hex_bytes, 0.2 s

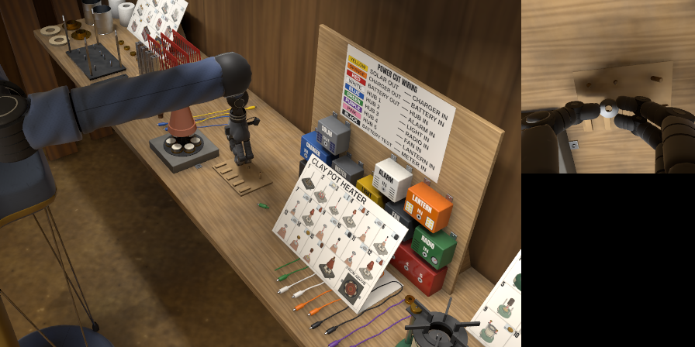R -63 1382 1793, 1 100 1, 41 0 -91, 21, tips 0 -23 159, 15 20 160, -15 20 160. Base. Camera 1439, 1 63 78, 100 -1 0

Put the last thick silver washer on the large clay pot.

73D7256817FC8069BAF61800800800800800800800800800800800800
